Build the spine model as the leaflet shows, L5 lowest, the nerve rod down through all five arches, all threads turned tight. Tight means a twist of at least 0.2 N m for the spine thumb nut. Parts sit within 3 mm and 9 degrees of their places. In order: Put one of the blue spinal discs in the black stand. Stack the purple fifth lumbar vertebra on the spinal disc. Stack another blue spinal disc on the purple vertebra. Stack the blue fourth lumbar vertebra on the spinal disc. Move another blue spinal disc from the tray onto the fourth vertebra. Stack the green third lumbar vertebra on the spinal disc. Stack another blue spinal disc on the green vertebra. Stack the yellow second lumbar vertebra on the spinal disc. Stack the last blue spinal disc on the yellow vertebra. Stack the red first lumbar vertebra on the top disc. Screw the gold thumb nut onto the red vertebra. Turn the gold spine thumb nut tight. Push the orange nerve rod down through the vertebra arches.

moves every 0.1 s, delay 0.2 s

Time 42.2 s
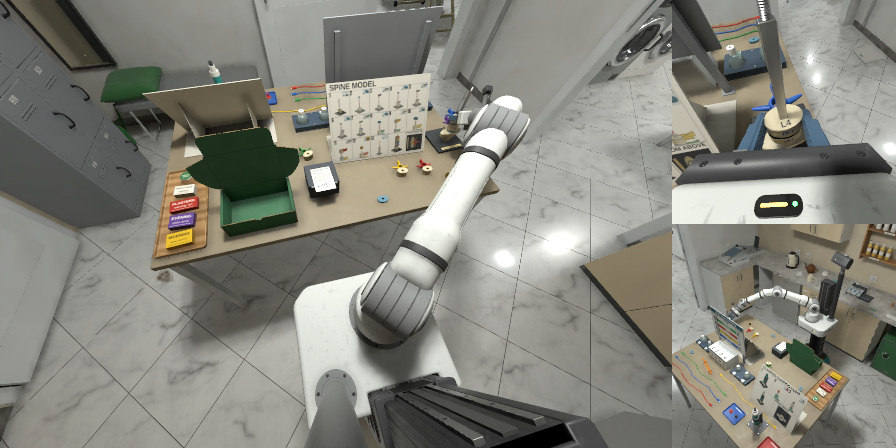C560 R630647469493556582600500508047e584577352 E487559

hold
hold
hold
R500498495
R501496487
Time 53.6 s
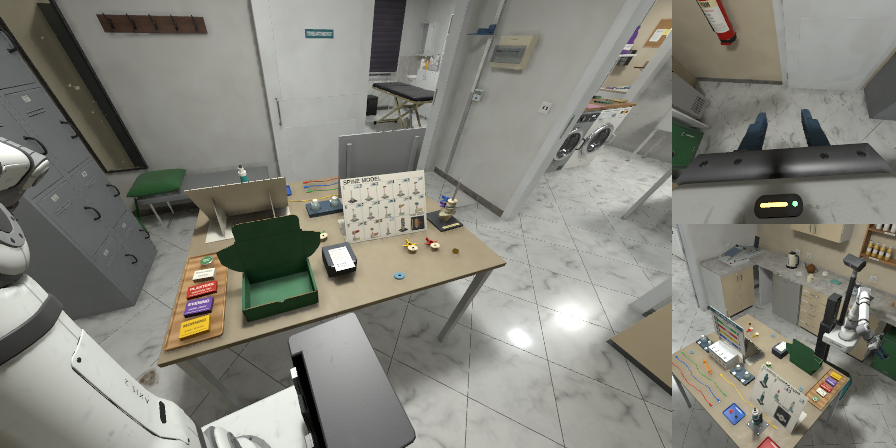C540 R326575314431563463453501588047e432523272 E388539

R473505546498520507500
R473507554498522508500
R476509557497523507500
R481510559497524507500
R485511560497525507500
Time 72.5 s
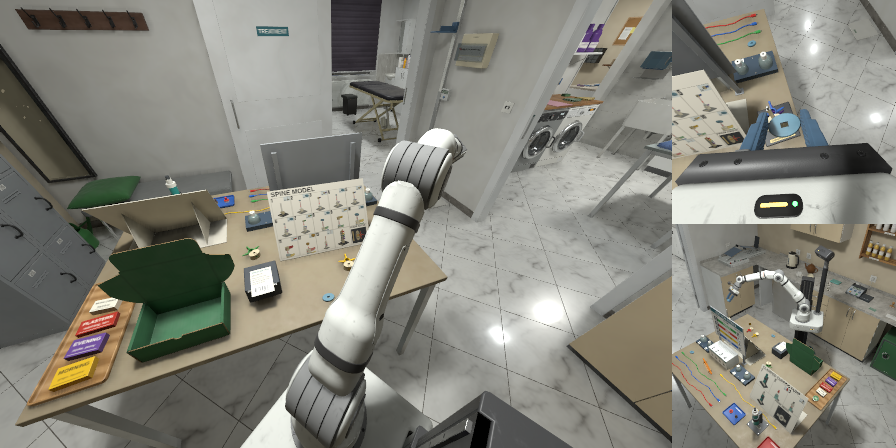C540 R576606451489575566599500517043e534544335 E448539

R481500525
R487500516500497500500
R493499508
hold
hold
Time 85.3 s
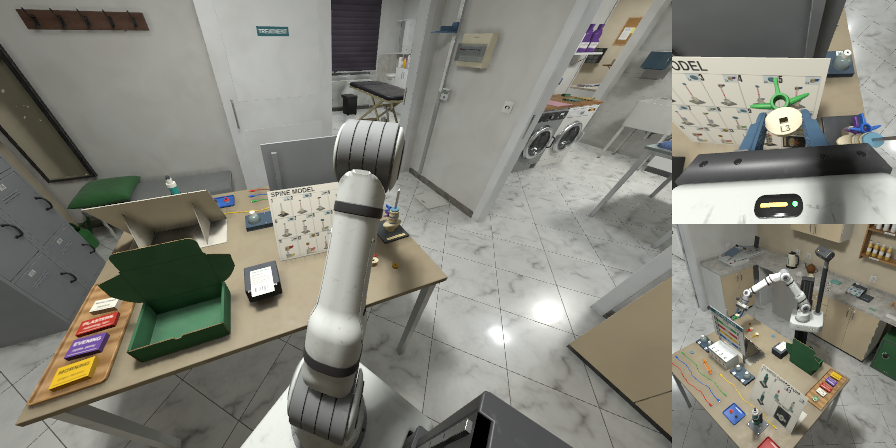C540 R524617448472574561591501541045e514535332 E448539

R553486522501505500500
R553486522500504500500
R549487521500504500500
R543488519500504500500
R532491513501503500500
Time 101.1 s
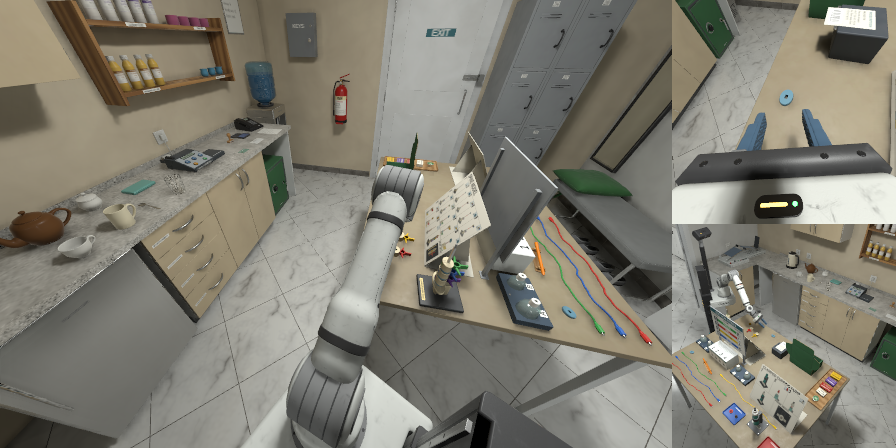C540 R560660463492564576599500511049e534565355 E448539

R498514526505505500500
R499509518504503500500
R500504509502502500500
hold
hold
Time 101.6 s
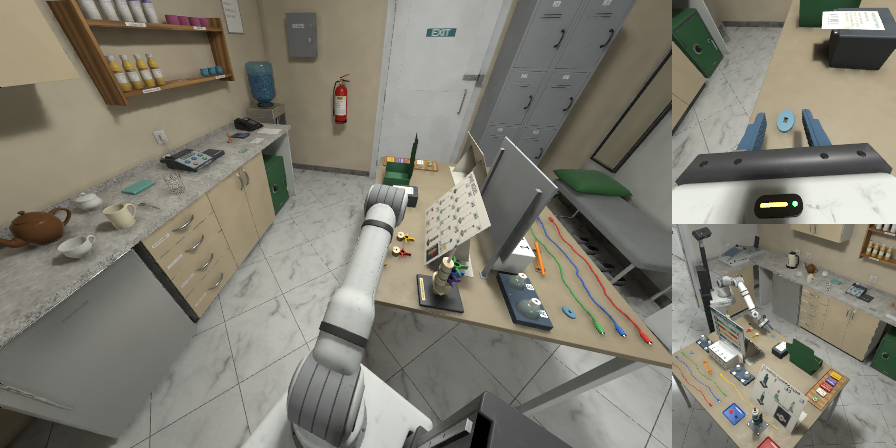C540 R559670480500556583600500500049e532580365 E448539

hold
hold
R500508505
R501516510501500500500
R501523512
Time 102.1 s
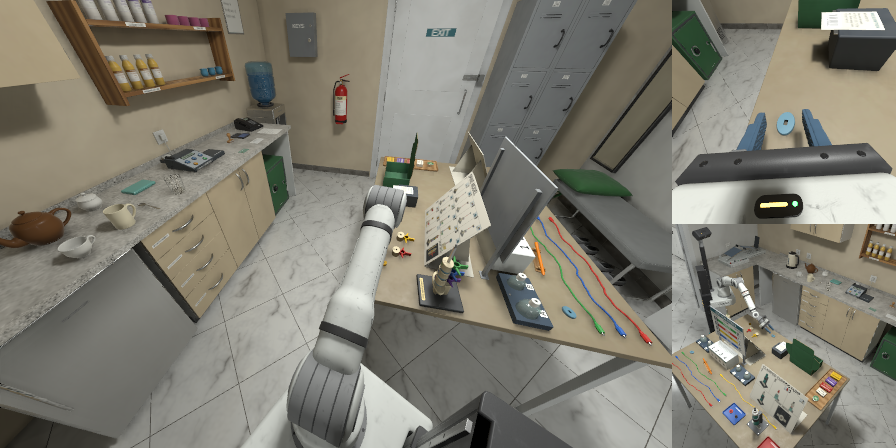C540 R559671482501555583600500498049e531581365 E448539

R501522511501500501500
R500519508
R500515505
R500508502
hold
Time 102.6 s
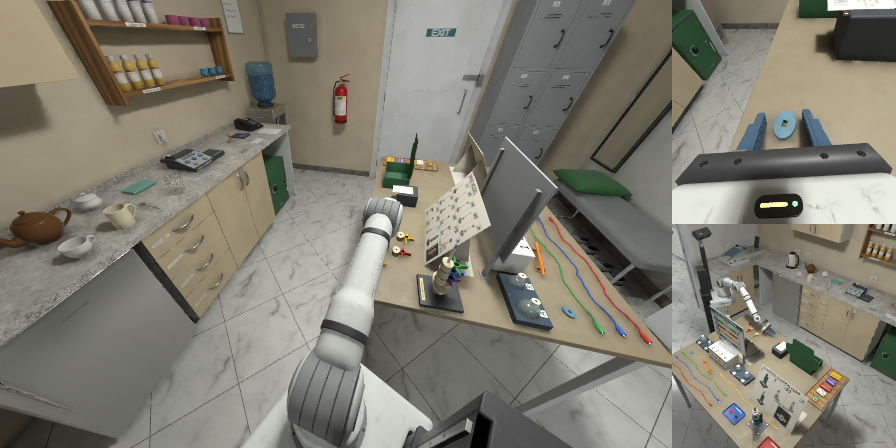C540 R559681487501555584600501499049e532592369 E448539

R501500500
R501500500500500500460
R500500500500500500460
R500500500500500500460
R500500500500500500460
R500500500500500500466
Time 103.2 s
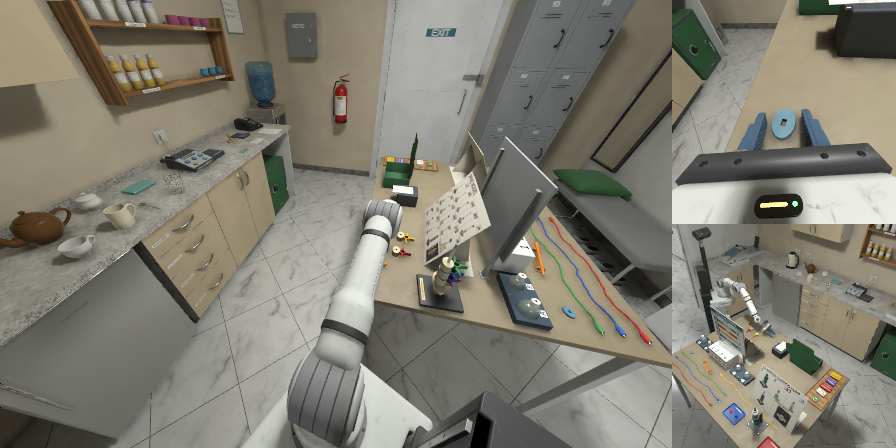C540 R560683487501555584600501499043e532594369 E448539

hold
hold
R500500500
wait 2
R500491500
R500481499
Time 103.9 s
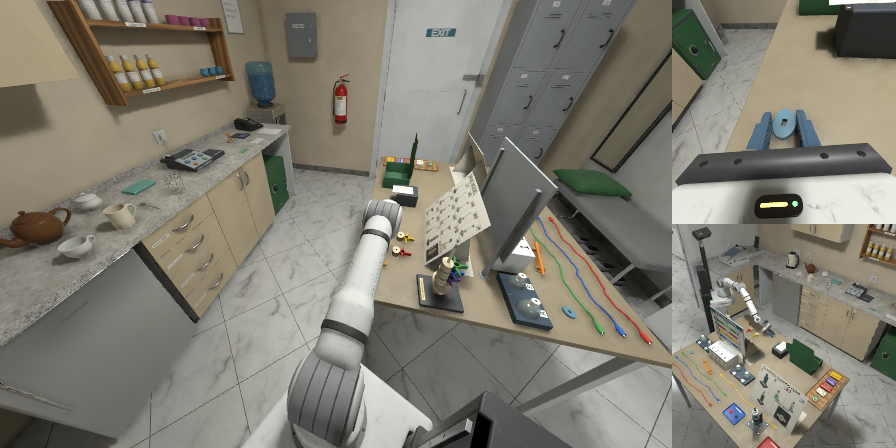C540 R560683487501555584600501499032e532594369 E448539

R502468494
R504461486500499500500
R508460473500498500500
R511464462500498500500
R513469455500498500500
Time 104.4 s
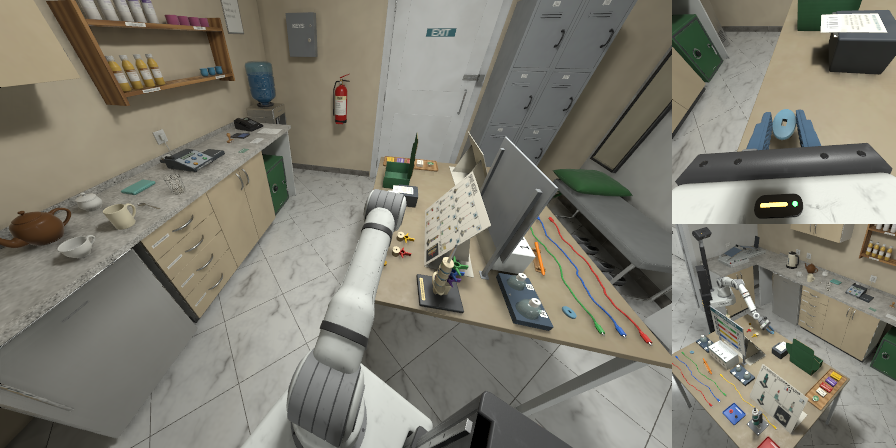C540 R561670483500554584600501499032e532585366 E448539

R513470452500498500500
R514471451500498500500
R514471452499498500500
R514472452499497500500
R514472452
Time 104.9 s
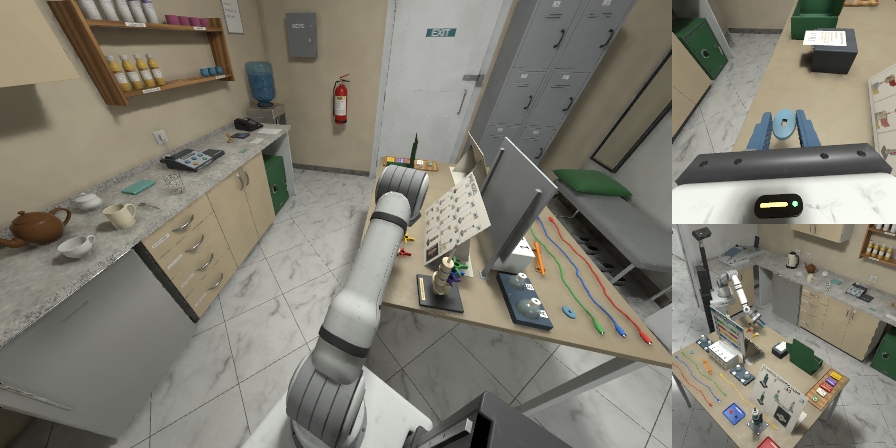C540 R567654461498554584600500502032e535562352 E448539

R514471452500498500500
R514471452500498500500
R514471453500497500500
R514471452
R514471452499498501500
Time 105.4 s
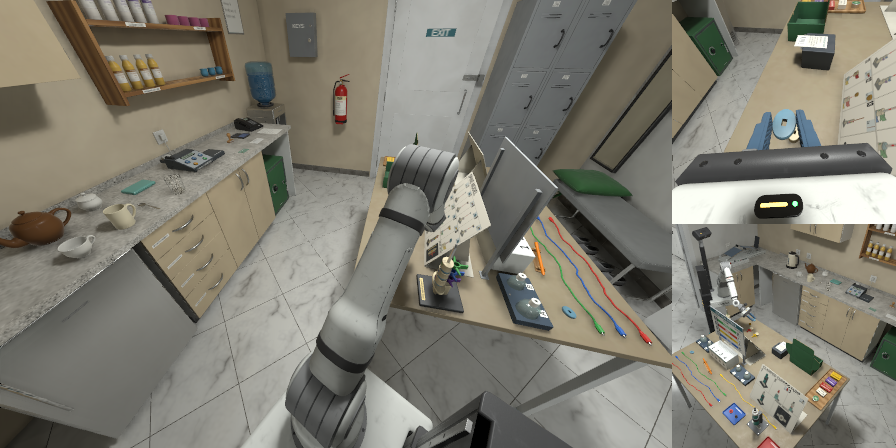C540 R574641439496554584600500505032e537545335 E448539

R514471452499498501500
R514472453500498500500
R514472452500498500500
R514471452500498500500
R515470452500497500500
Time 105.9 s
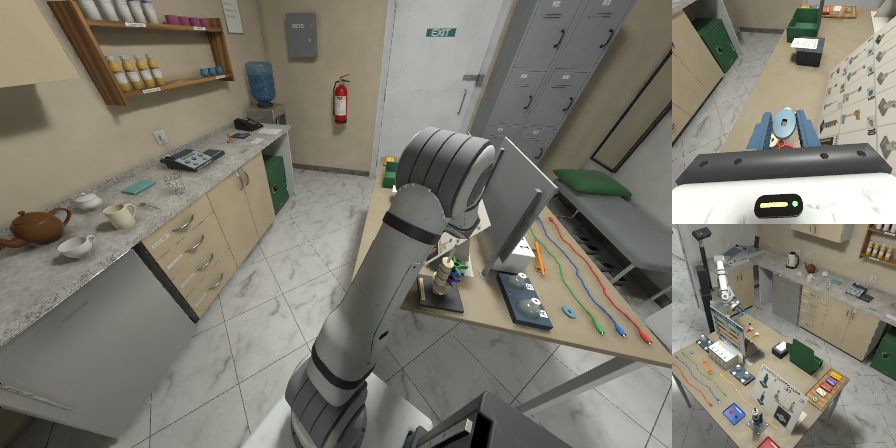C540 R581625412492554584600500509032e535533317 E448539

R514471453
R514472453499498500500
R513474456499498500500
R512477462
R509483472
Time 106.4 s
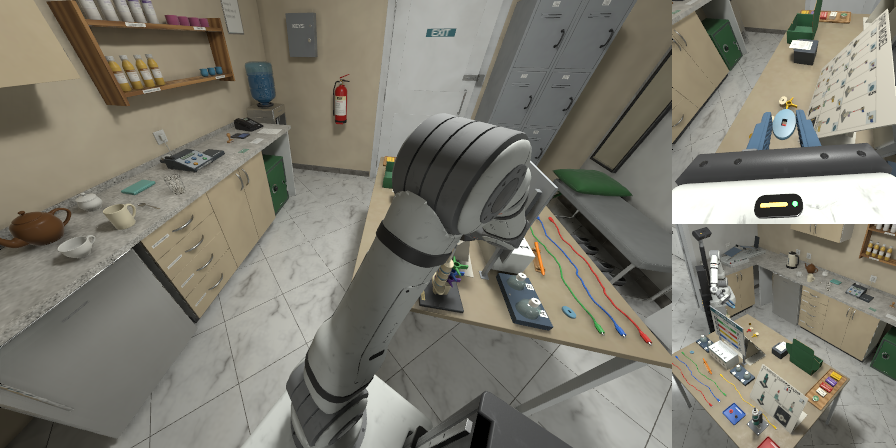C540 R588611388490555583599500512032e531526300 E448539

R506488481500499501500
R503494491
R502498497
hold
hold
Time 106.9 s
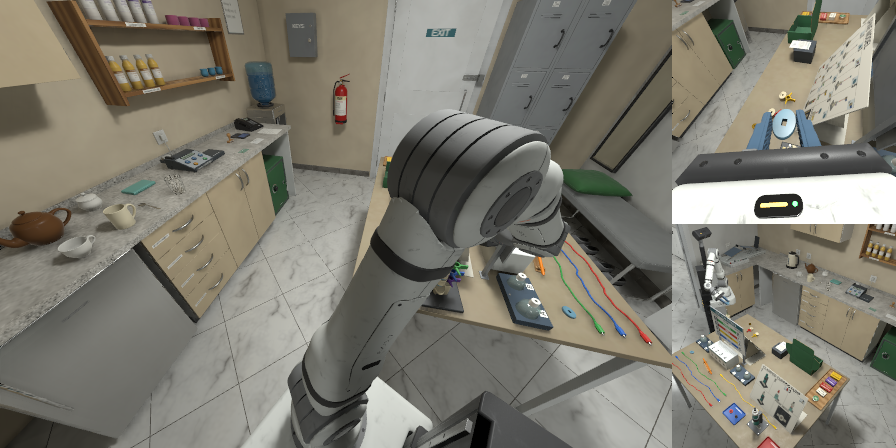C540 R591604378488554583599501514032e528524294 E448539

R501507497
R503515494500501500500
R504524492500502500500
R504528491500503500500
R503527494
R501523498
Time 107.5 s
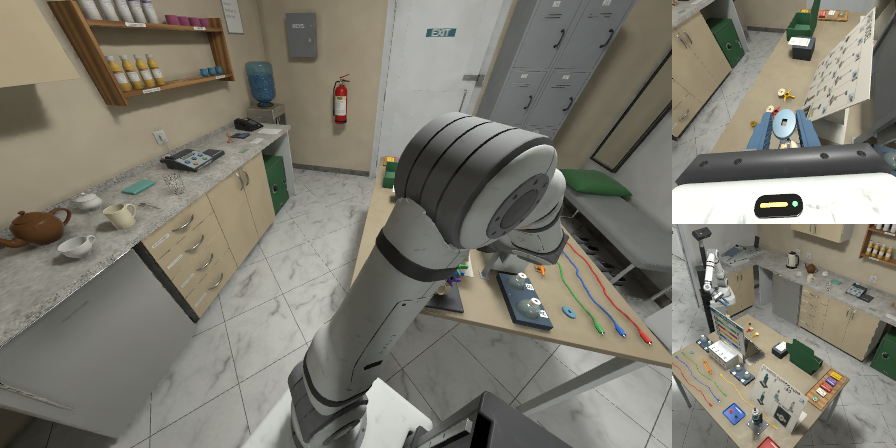C540 R592609376489554583599501513032e530525294 E448539

R500519500
R499517500
R499516500
R500518500
R500524500
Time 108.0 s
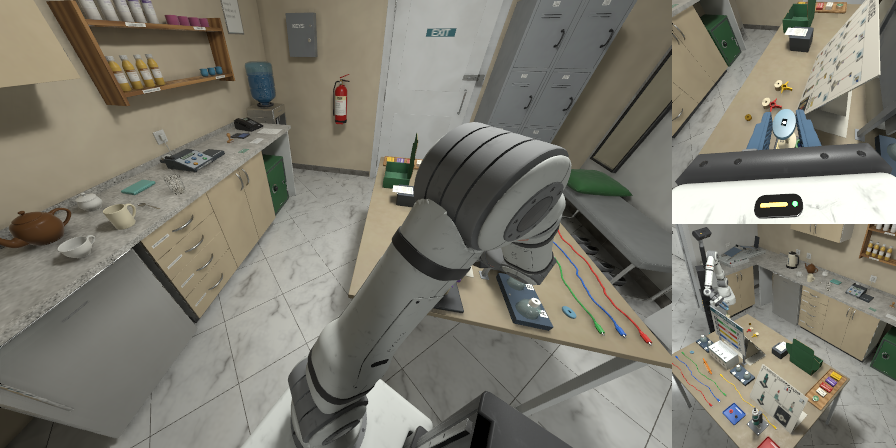C540 R593621374490554583599501511032e536527296 E448539

R500531499
R500530499
R499525499
R499518499
R499513499
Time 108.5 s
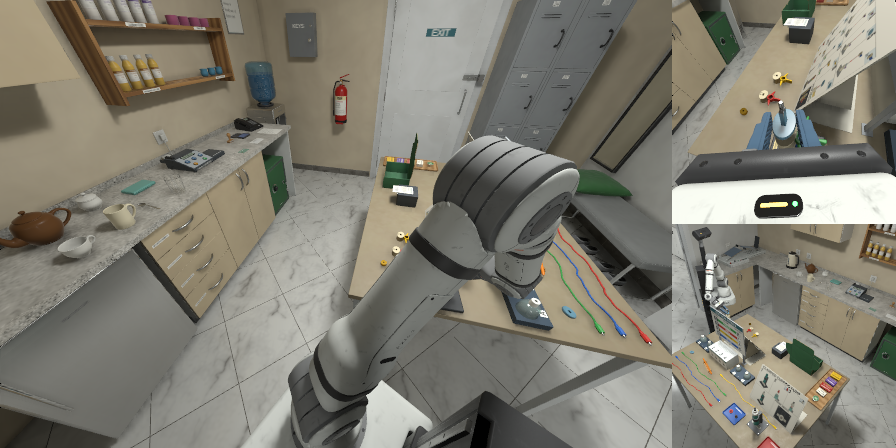C540 R593632374490554584599501511032e543532300 E448539

R500507499
hold
hold
R500501499499500500514
hold
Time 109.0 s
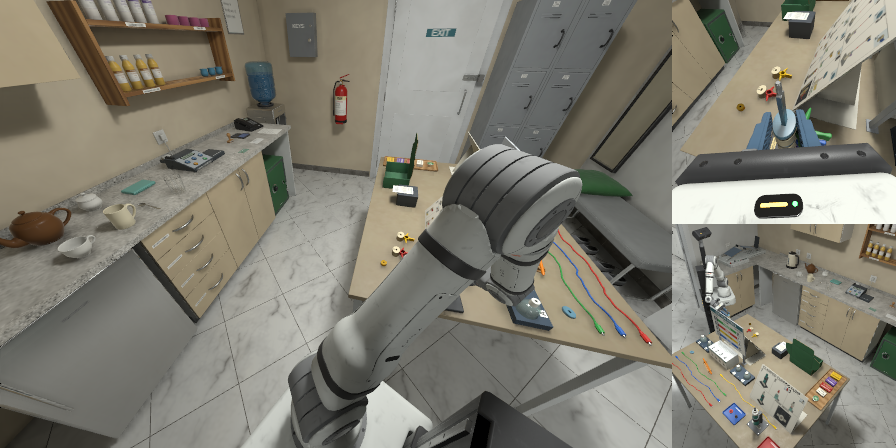C540 R593639374490554584599500511032e547534301 E448539

hold
hold
hold
hold
R500498496
R501496487500499500500
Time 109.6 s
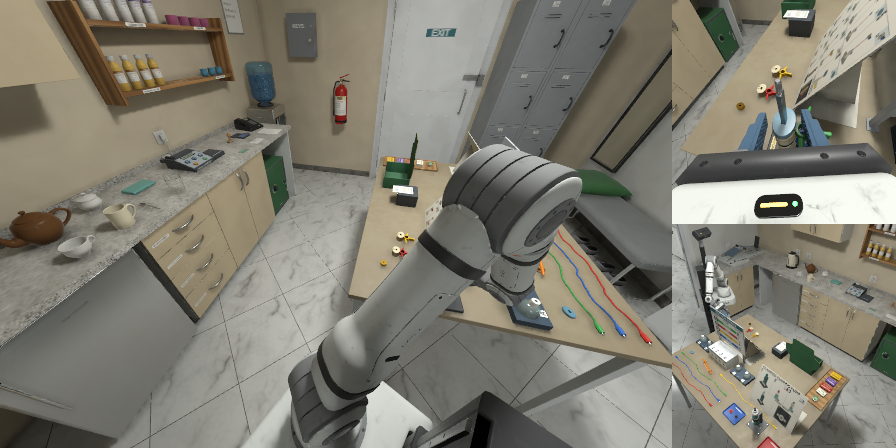C540 R593639374490554583599501511046e547534301 E448539

R501491473499499500514
R502486459499500501500
R490483463498503504500
R470484483495508508500
R453490506492511511500
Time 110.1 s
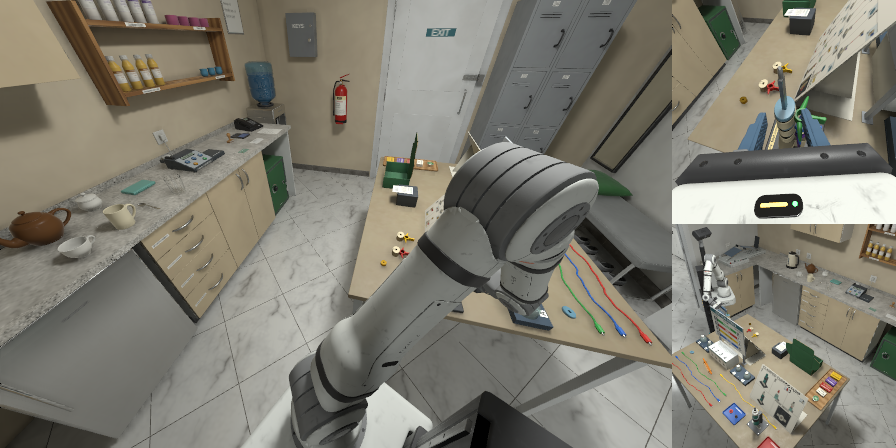C540 R594636364490555583599501512050e545531296 E448539

R447497519489514512500
R456507527487516510500
R468516536484519507500
R480522543484521503500
R489523548486522500500
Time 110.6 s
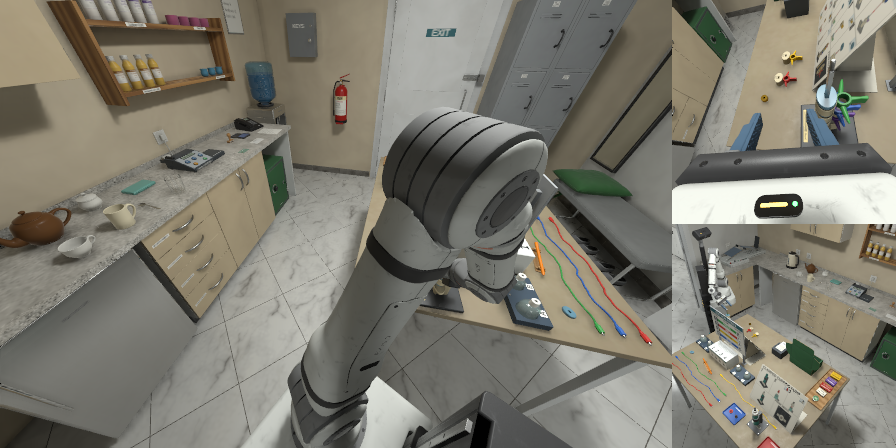C540 R574633366496565575598518490060e525523294 E448539

R496523549488522498500
R501522551490523496500
R504522551492524495500
R503522551493525494500
R503522551494526492500
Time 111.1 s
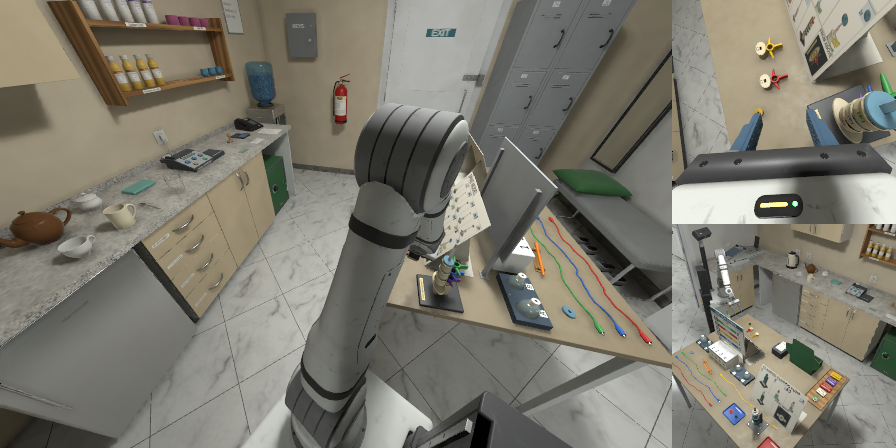C540 R569644389521581555586512451060e521526310 E448539

R503522551496528491500
R504522550498529489500
R506521550499530488500
R508520550501529486500
R510520551503527485500
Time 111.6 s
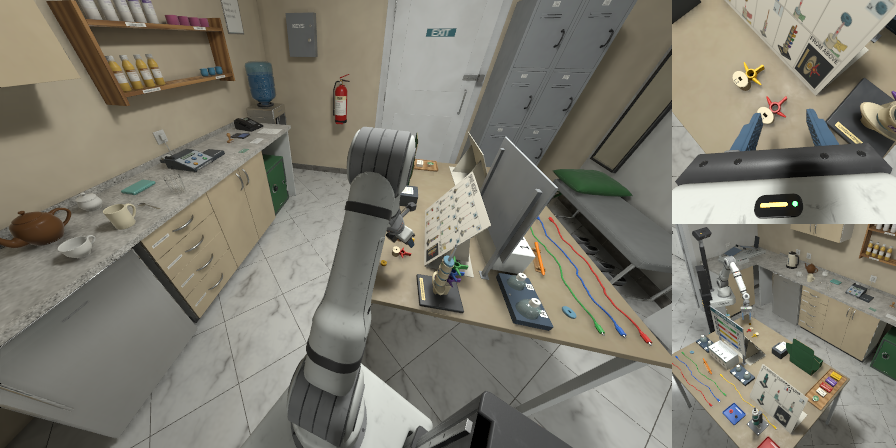C540 R570656414551580530555496416060e518540338 E448539

R510520550505524484500
R509520551507521484500
R505520543508517487500
R501517531507511491500
R500511517504506495500
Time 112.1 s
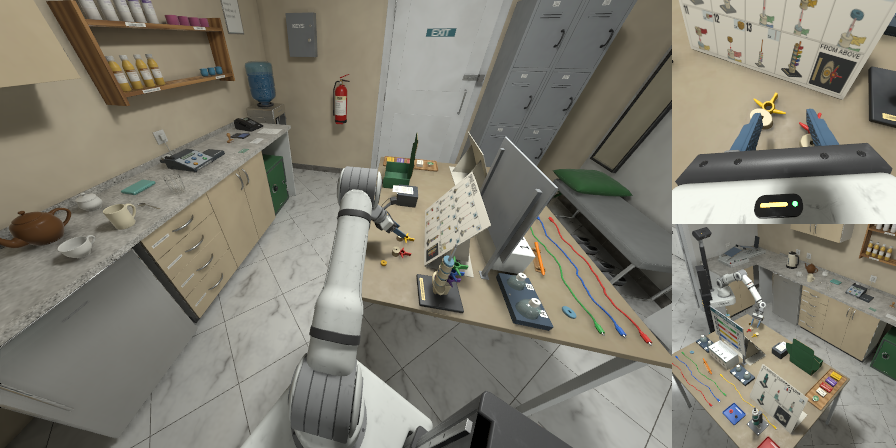C540 R574665440577564504510494401060e514571365 E448539

R500504508502502497500
hold
hold
hold
hold
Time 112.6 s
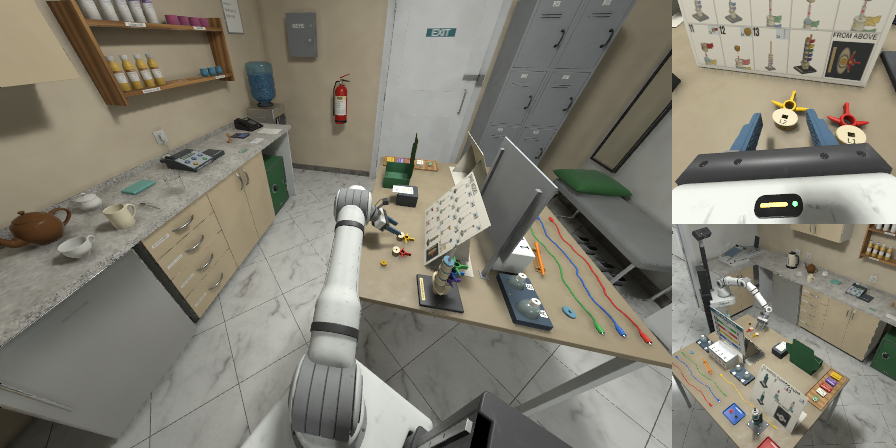C540 R573670448583556499499500400060e512587372 E448539

hold
R507506500
R514511500
R516516499501499500500
R513516499
R508517499
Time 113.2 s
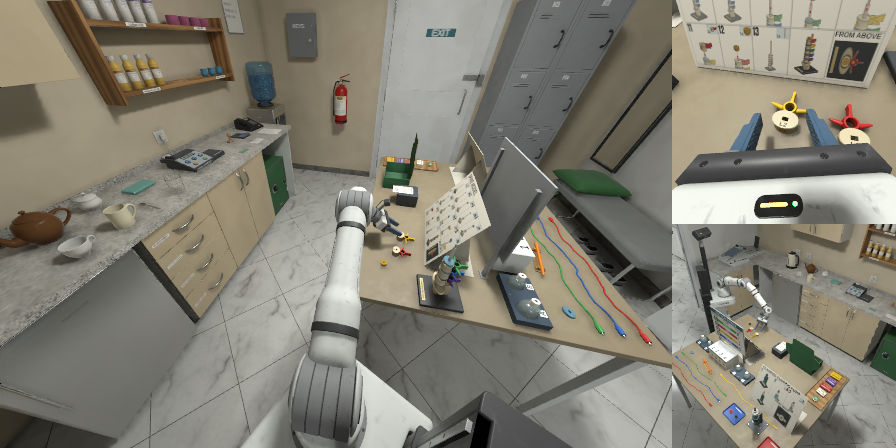C540 R575672449583556499499500400060e514589373 E448539

R504517501
R502516500
R501512500
R501508499
hold
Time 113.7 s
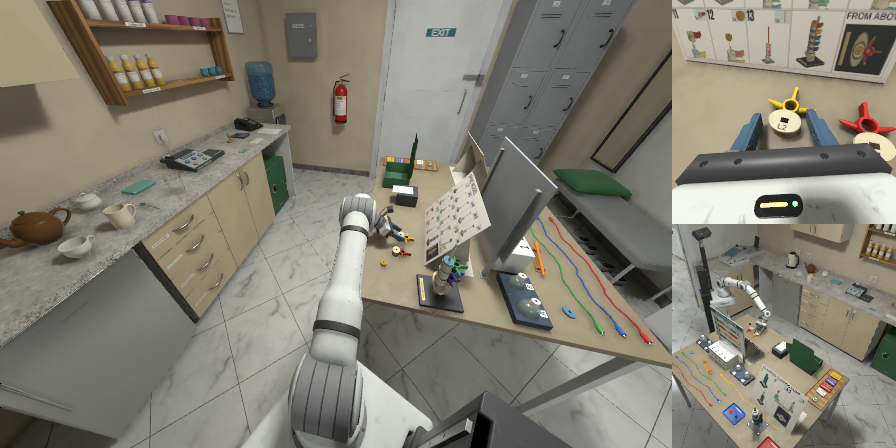C540 R580681448583556500500501400060e516594374 E448539

hold
R500499500500500500460
R500500500500500500460
R500500500500500500460
R500500500500500500460
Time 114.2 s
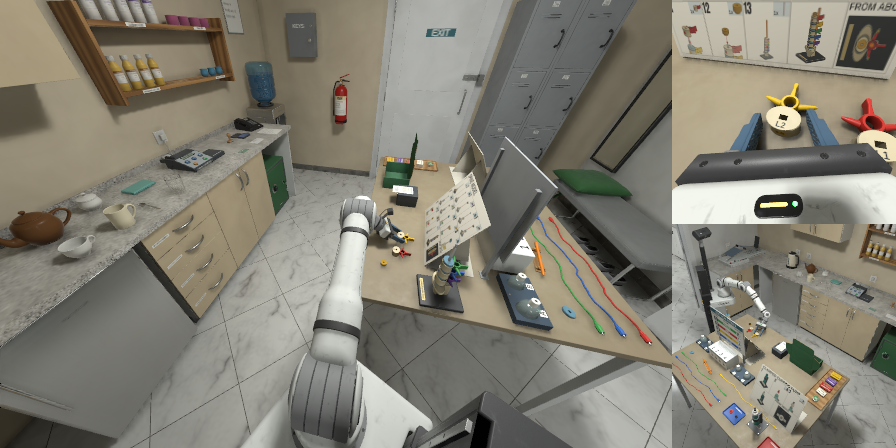C540 R580683448583556500500501400058e516596374 E448539

R500499500500500500490
R500499500500500500490
R500499500500500500490
R500500500
hold
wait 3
